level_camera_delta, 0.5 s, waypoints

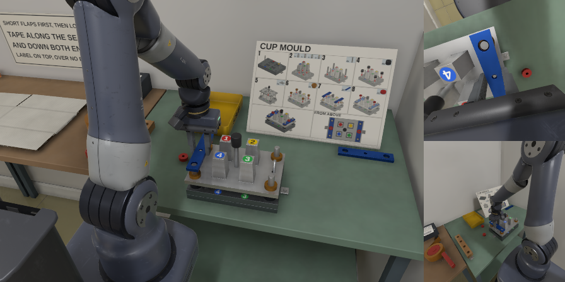R -61 569 712, 1 100 -1, -96 1 26, 31. Base. Camera 681, -3 61 80, 100 5 0

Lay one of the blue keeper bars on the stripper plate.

R500523499500500500469
